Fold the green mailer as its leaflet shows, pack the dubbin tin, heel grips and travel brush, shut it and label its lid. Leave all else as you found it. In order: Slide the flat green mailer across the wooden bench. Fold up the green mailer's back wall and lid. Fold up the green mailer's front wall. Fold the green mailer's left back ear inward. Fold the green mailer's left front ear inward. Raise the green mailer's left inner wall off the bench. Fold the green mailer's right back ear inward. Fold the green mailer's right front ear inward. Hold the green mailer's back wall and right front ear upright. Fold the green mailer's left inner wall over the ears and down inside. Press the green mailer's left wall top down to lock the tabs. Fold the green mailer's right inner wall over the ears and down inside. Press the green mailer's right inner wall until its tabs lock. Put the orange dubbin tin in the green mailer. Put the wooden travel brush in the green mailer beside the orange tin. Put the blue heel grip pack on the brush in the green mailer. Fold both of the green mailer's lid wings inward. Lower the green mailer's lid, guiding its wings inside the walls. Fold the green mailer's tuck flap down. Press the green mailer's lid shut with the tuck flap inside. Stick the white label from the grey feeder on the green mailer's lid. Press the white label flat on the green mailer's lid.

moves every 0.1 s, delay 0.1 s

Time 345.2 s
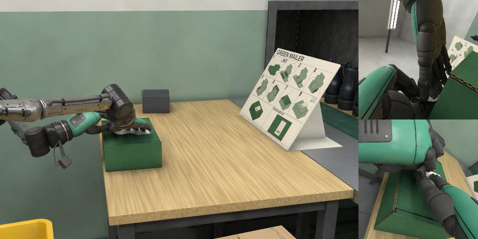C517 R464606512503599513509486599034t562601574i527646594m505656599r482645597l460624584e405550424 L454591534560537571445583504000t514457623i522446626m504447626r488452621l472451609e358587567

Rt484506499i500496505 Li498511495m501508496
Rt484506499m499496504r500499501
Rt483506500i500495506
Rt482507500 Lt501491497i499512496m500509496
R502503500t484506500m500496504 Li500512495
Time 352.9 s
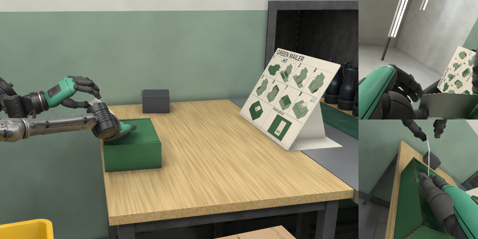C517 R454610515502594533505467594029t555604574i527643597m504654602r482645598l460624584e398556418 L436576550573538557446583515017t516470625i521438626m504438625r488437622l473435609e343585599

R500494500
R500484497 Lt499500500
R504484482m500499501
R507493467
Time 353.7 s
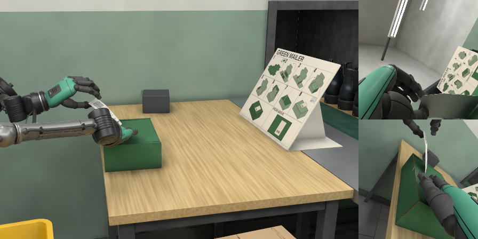C517 R456610505501594533504467594029t555604574i527644597m504653602r482645598l460624584e395556414 L436576549573538557446583515017t515470625i521438626m504438625r488437622l473435609e343585599

R500495500
R501484500
R512484503
R524492506
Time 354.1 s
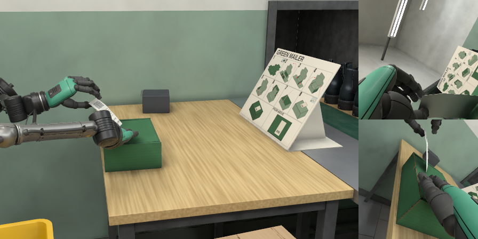C517 R456609505501594533504467594029t555604574i527644597m504654602r482645597l460624584e396555414 L436577550573538557446583515017t515470625i521438626m504438625r488437622l473435609e343585599

R531497508
R530500507 Lt500501499
R518507504
R506515501
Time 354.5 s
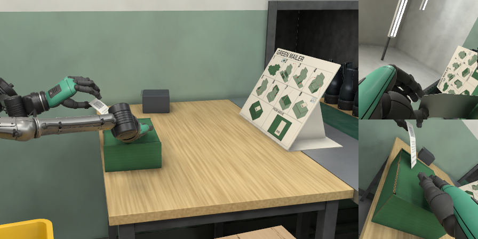C517 R467607508501594533504467594029t555604574i527644597m504653602r482645598l460624584e402556423 L436577550573538557446583515017t515470624i521438626m504438625r488437622l473435609e343585599

R500515500e500503503
R500508500
R500495499 Lt500499501
R499485503
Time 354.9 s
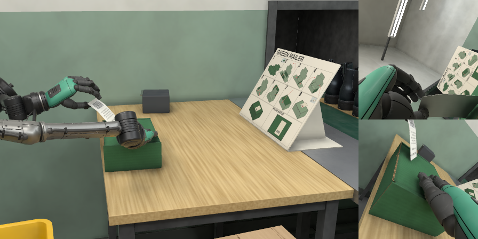C517 R469611508501594534505466594030t555604574i527644596m504655600r482646597l460624584e402557426 L436577550573538557446583515018t515471624i521438626m504438625r488437622l473435609e343585599

R495484521
R491492537
R493506529
R498514511
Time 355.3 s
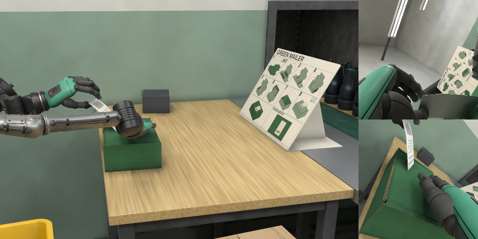C517 R467607516501594533505467594029t555604574i527644597m504654602r482645598l460624584e404556428 L436576550573538557446583515017t515470625i521438626m504438625r488437622l473435609e343585599

R500515501
R500509499
R500495499e501495498
R499484497e502489492
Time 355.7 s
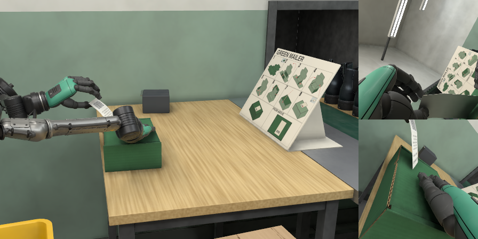C517 R467611519501594534504466594030t555604574i527644596m504655600r482646596l460624584e404559431 L436576550573538557446583515017t515470625i521438626m504438625r488437622l473435609e343585599

R498477483
R494479468
R494479460
R493480460
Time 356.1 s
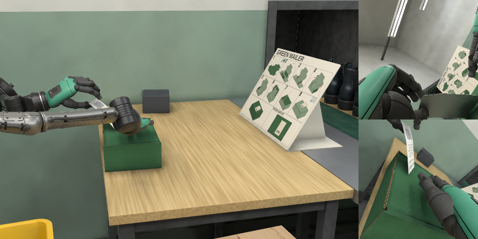C517 R466604512502594533505467594029t555604574i527644597m504654602r482645598l460624584e402554423 L436577550573538557446583515017t515470625i521438626m504438625r488437622l473435609e343585599

R493480461
R493481461
R493481460e485485475
R494482463e486485478
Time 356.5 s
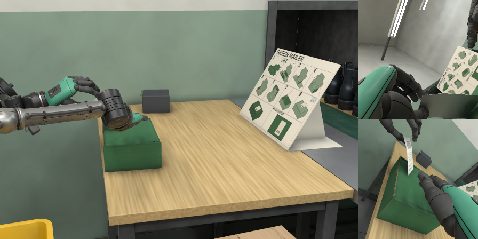C517 R463595496502594533505467594029t555604574i527644597m504653602r482645598l460624584e396550411 L436577550573538557446583515017t515470625i521438626m504438625r488437622l473435609e343585599

R497488477
R499496492
Lt499500499
hold
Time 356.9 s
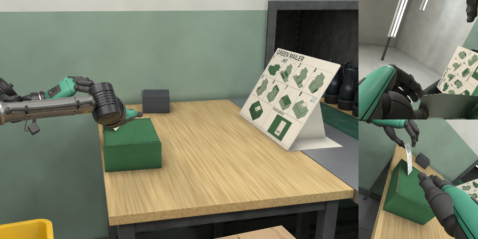C517 R461590485502594533504467594029t555604574i527644597m504653602r482645598l460624584e392546405 L436577550573538557446583515017t515470625i521438626m504438625r488437622l473435609e343585599

hold
hold
hold
Lt501500501
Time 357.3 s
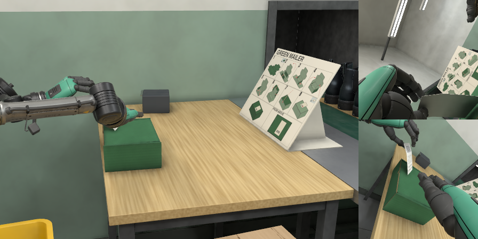C517 R461590485501594533505467594029t555604574i527644597m504653602r482645598l460624584e392546405 L436577550573538557446583515017t514470624i521438626m504438625r488437622l473435609e343585599

hold
R503500502499499500500 L506499496500498500500
R507501504497497500500 L515497489500494500500
R510503506496496499500 L521495485500492500500
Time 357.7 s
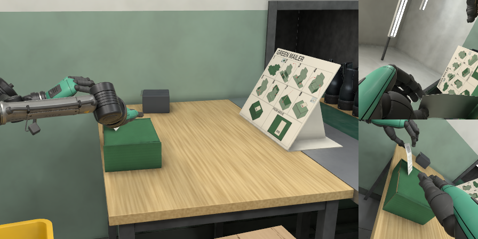C517 R462590486501595533504467594029t555604574i527644597m504653602r482645598l460624584e393546406 L437576549572538558445583514017t515470625i521438626m504438625r488437622l473435609e344585598

R512504506495496499500 L523495484500491500500
R511503506495496500500 L522495485500491500500
R511502507496496500500 L520496485500492500500
R511502507496497499500 L519498486500493500500
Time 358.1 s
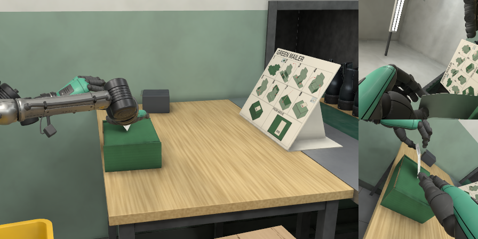C517 R466592488500596526498474596029t555604574i527644597m504653602r482645598l460624584e398547412 L446575543564538567444583507017t515470625i521438626m504438625r488437622l473435609e353587583

R511502507496497499500 L518500486500493500500
R511503506495496500500 L518501487500493500500e518491473
R511502506495496500500 L518501487500493500500
R511502506495496499500 L518501488500493500500e519487474
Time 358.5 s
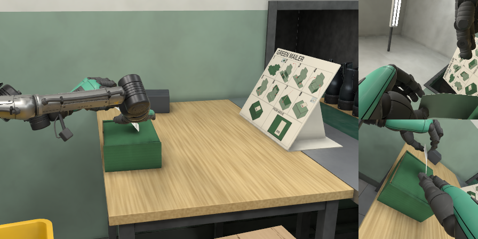C517 R471593490499598521493479598029t555604574i527644597m504653602r482645598l460624584e404547420 L454575538556538574443582501017t515470625i521438626m504438625r488437622l473435609e361584570

R510502507496496499500 L518502488500494500500e520484476
R507501505497498500500 L513501491500496500500t500501499e515486484
R503500502
Lt500501500
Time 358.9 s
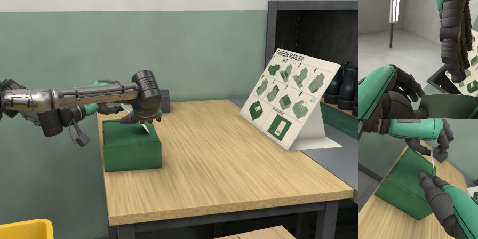C517 R475594493498599515488485598029t555604574i527644597m504653602r482645598l460624584e408545428 L461576533549537579444583496017t515470624i521438626m504438625r488437622l473435609e369578561

hold
hold
Lt500499500
hold
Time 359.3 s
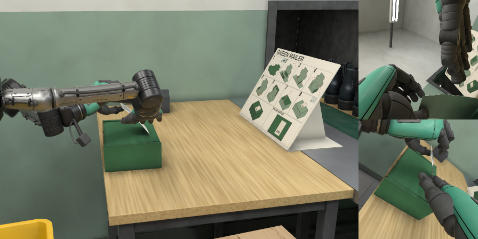C517 R475594493498599514488485598029t555604574i527644597m504653602r482645598l460624584e408545428 L461576533549538578444582496018t515471624i521438626m504438625r488437622l473435609e369578560

hold
hold
hold
hold
